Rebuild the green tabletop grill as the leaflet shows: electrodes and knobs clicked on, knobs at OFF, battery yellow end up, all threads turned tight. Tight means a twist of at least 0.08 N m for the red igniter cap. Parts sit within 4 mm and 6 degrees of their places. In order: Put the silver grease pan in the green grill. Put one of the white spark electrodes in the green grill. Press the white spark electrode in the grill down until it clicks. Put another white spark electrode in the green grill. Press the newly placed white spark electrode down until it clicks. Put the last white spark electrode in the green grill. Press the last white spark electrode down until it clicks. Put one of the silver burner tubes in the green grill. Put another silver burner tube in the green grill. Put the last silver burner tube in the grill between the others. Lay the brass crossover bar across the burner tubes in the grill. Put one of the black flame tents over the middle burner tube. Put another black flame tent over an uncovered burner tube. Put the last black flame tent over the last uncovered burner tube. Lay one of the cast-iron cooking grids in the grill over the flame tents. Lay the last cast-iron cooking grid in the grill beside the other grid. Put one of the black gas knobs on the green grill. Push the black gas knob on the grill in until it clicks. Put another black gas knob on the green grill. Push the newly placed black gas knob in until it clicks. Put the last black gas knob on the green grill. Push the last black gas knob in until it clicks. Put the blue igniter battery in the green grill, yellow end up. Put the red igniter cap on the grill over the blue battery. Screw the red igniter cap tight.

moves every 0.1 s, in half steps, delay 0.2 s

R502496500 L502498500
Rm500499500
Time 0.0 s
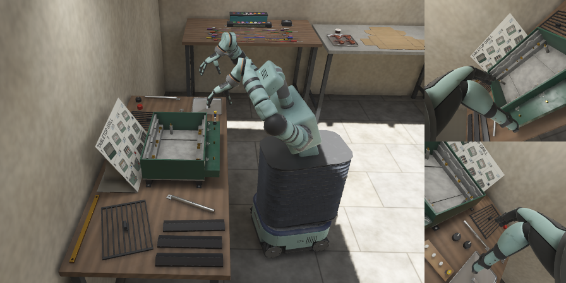C536 R501713697500600500401500485081t513490603i518589604m503590605e543714756 L511705601500600500599500515081t513510603i518411604m503410605e566696547

Ri498500500m500484499
R504498498i496500500m500463488 L504496498
Ri496500500m501452468
Ri497500500m502463463
Rm501483472
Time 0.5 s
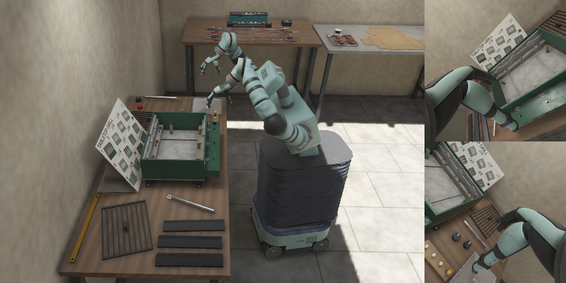C536 R501713697500600500401500485074t513490603i515589604m503563600e543714756 L511705601500600500599500515081t513510603i518411604m503410605e566696547

hold
Rm500498494
Rm500500496
R504490500 L504492500
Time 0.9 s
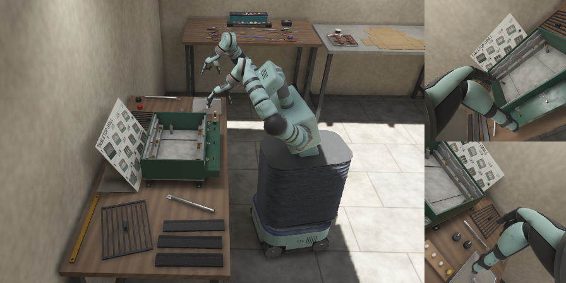C536 R501713697500600500401500485061t513490603i513589604m505537566e543715756 L511705601500600500599500515081t513510603i518411604m503410605e566696547

R506476500500500502500e512476501 L508478500500500502500e512478503
R510462499e522456503 L510462501e524456503
R514450501e524444503 L512448501e524444505
R510444501500500502500e520442499 L510446501500500502500e520444507
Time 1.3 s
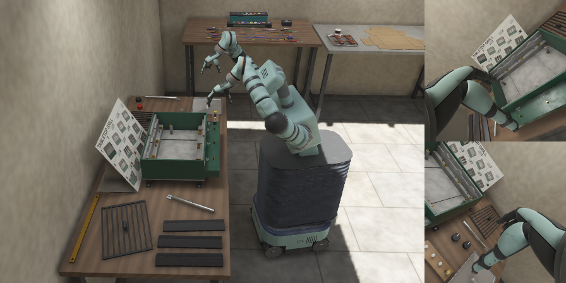C536 R501710697500600500401500485061t513489603i513589604m505537563e545712756 L511702601500600500599500515081t513510603i518411604m503410605e567694547

R502446498e516444497 L504448500e518446509
R498456498e512450497 L498456498e512452509
R498460498e512452499 L498460498e510456506
R500458500e512452499 L500460498e510456504
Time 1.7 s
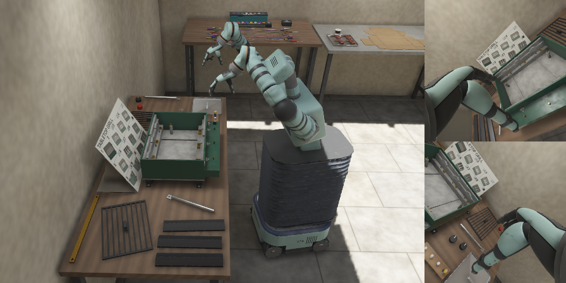C536 R503699697498600500401498485061t513489603i513589604m505537563e550699756 L513691601499600500599501515081t513510603i518411604m503410605e574681549

R504456500e512452499 L504458498e512454505
R504458498e512452499 L504458500e510454506
R502458498e510452496 L500458500e508456508
R500460498e508454496 L500460498e506458508
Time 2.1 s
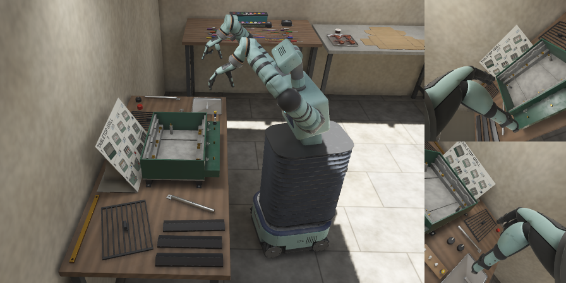C536 R502690697499600500401499485061t513489603i513589604m505537563e554688756 L512682601499600500599501515081t513510603i518411604m503410605e577670550

R498462498e508456496 L498462498e506460506
R498460498500500500500e508456496 L498462498e506458508
R500460500e508456496 L500462498500500500500e506460508
R500466500500500498500e506460496 L500466498e504464506
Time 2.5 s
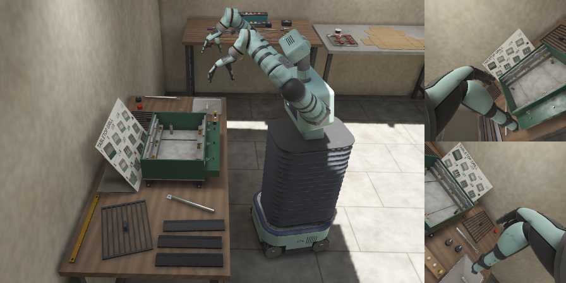C536 R502681697499600500401499485061t513489603i513589604m505537563e557677756 L512673601499600500599501515081t513510603i518411604m503410605e579660552

R498476498e506464498 L498476498500500498500e502468504
Re502478500 Le498480502
R500498498 L498498500
hold
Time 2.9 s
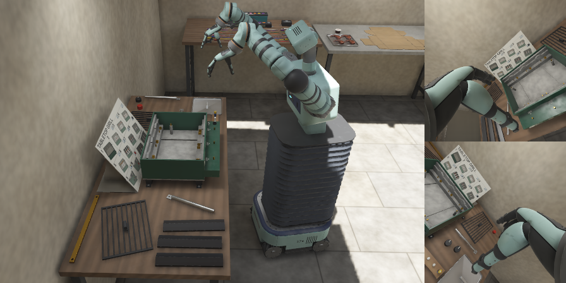C536 R501675697500600500401500485061t513489603i513589604m505537563e559668756 L511667601500600500599500515081t513510603i518411604m503410605e581652553

hold
hold
hold
B504501497
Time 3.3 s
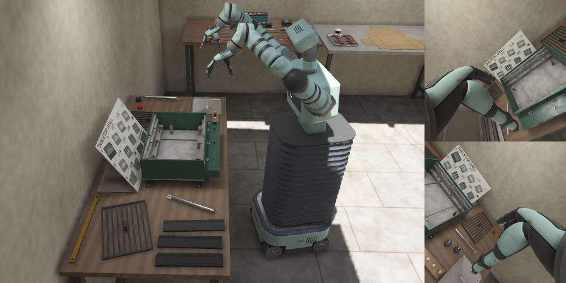C536 R500676697500600500401500485061t513489603i513589604m505537563e559668756 L510668601500600500599500515081t513510603i518411604m503410605e580651553

B514503491
B528506483
B540508476
B549510470
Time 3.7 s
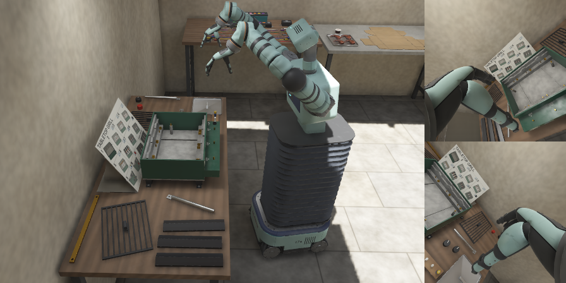C536 R500675698499600500401499487061t513489603i513589604m505537563e558667756 L508667602499600500599501513081t513510603i518411604m503410605e577651552

B552511468
B552511468
B547509471
B538507476
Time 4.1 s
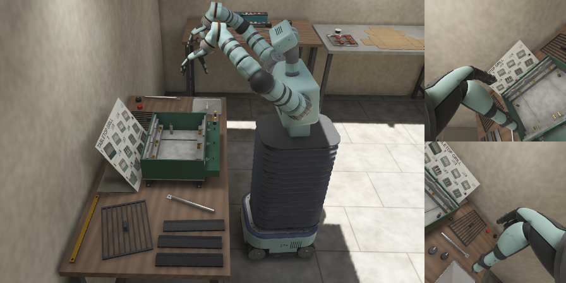C536 R480676702500600500400500496061t513489603i513589604m505537563e547668755 L479669606501600500600499504081t513510603i518411604m503410605e549651551

B525505484
B512503492
hold
hold
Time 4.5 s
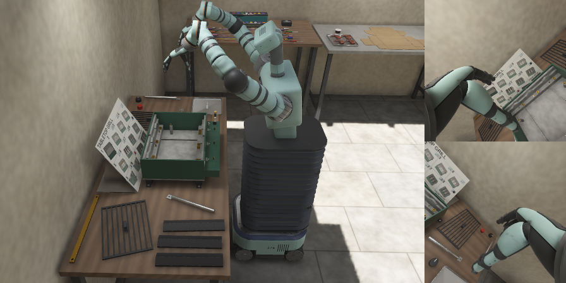C536 R470676707500600500400500502061t513489603i513589604m505537563e540667756 L463668611500600500600500498081t513510603i518411604m503410605e526651551

hold
hold
hold
hold
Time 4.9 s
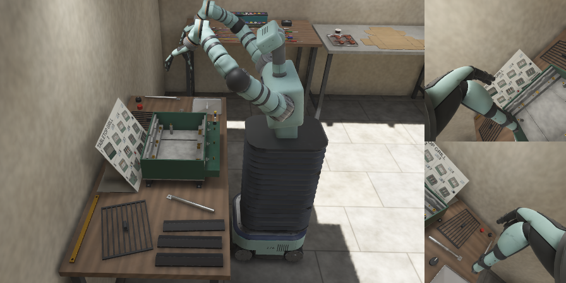C536 R473675707499600500400499502061t513489603i513589604m505537563e539667756 L466667611500600500600500498081t513510603i518411604m503410605e525651551

hold
hold
hold
R499522508500488500500t500502500i500499500
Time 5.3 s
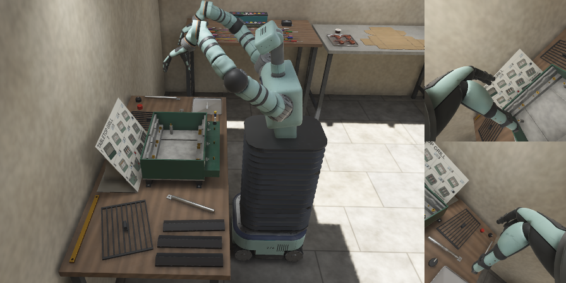C536 R471676707500600500400500502061t513489603i513589604m505537563e539667755 L464668611500600500600500498081t513510603i518411604m503410605e525651552

R492554517500476500500t500507501i500494501
R490578530500468500500t500509501i500491501
R492590535500462500500t500508501i500492501
R496596535500458500500t500506500i500493500
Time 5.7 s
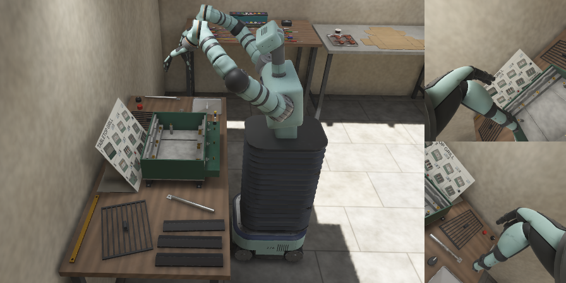C536 R470684710500600500400500490055t513494604i513585605m505537563e540671758 L464668611500600500600500498081t513510603i518411604m503410605e525651552

R500596534500456500500t500505500i500495500
R502596534500456500500t500506501i500494501m500500499
R506596533500456500500t500517500i500483500m501500497
R510598533500456500500t500501500i499500500m501500500
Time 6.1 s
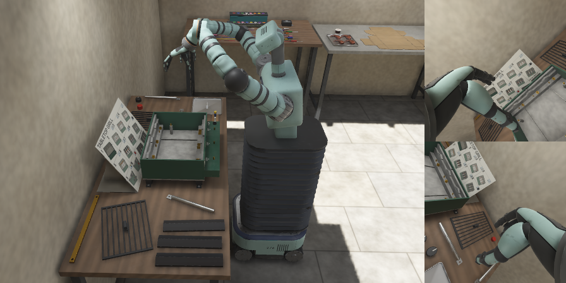C536 R469706718500600500409500459042t513502604i513576605m505537563e548682766 L465667612500600500600500498081t513510603i518411604m503410605e525651552

R516598534500456500500
R522596533500458500500m500500501
R526594533500458502500
R532594530502458502500
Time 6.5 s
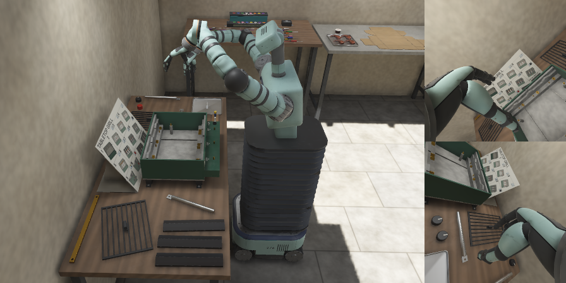C536 R471728726500600499427500432037t513506605i512573606m506537562e554689770 L464668611500600500600500498081t513510603i518411604m503410605e525651552

R538592529502458500500
R542590529502458500500e504528503
R544590531502460500500e504528503
R548590530500460500500e502534504
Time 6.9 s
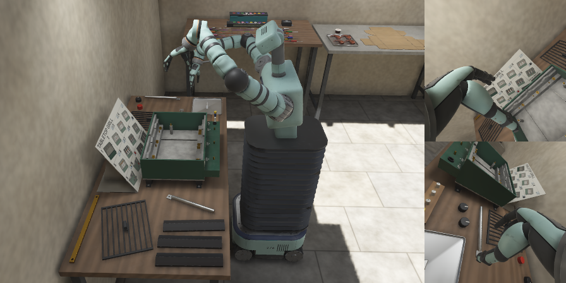C536 R478750733500600499451500413040t513503605i512575605m505537562e557695772 L464667612500600500600500498081t513510603i518411604m503410605e525651552

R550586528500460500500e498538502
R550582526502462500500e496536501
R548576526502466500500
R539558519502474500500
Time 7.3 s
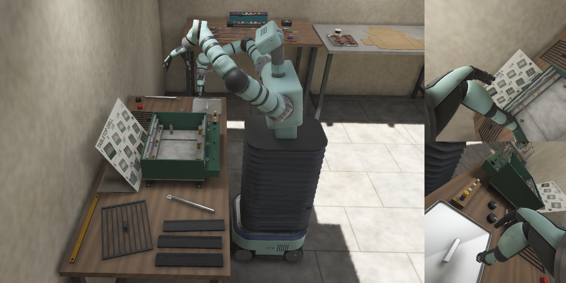C536 R488770740500600499480499402040t513503605i512575605m505537562e559702773 L464667612500600500600500498081t513510603i518411604m503410605e525651552

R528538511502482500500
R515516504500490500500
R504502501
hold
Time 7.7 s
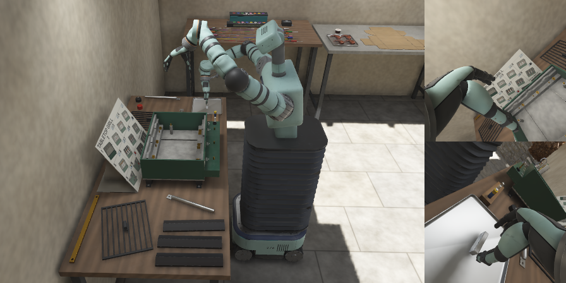C536 R496782744500600500497500400040t513503605i512575605m505537562e559707773 L464668612500600500600500498081t513510603i518411604m503410605e525651551

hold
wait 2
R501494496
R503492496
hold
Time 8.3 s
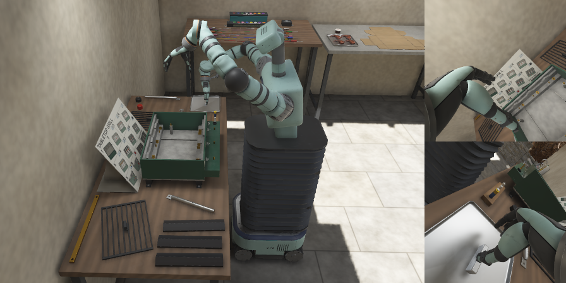C536 R496782744500600499498499400040t513503605i512575605m505537562e559708773 L464667612500600500600500498081t513510603i518411604m503410605e525651551

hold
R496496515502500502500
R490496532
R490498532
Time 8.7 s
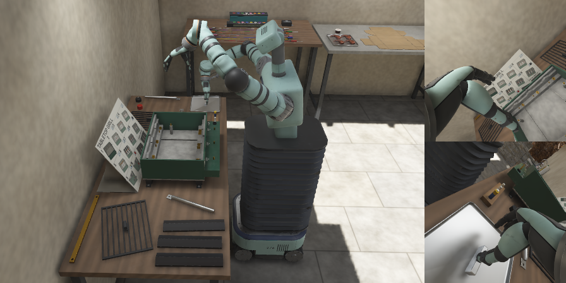C536 R496782744500600499498499400040t513503605i512575605m505537562e559708773 L464667611500600500600500498081t513510603i518411604m503410605e525651551

R493502525
R498500512
R500496502
hold
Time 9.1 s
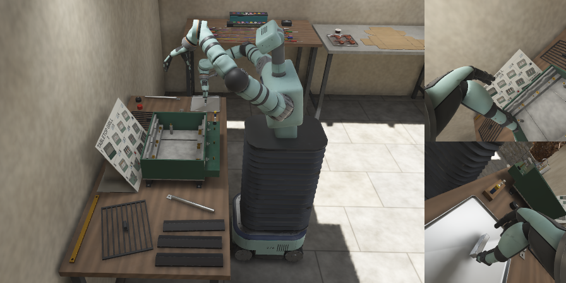C536 R493782750500600500498500400040t513503605i512575605m505537562e558709773 L464668612500600500600500498081t513510603i518411604m503410605e525651551

hold
R502512498
R502528500
R502532500
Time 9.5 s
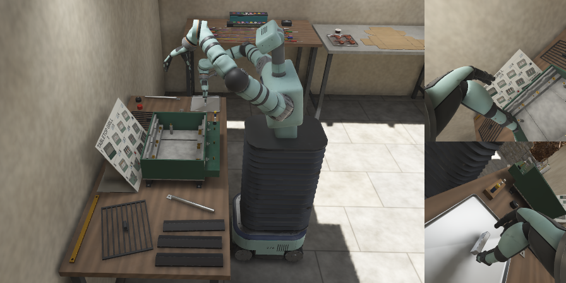C536 R493782751500600500498500400040t513503605i512575605m505537562e558709773 L464667611500600500600500498081t513510603i518411604m503410605e525651551

R502528500
R501516496
hold
hold
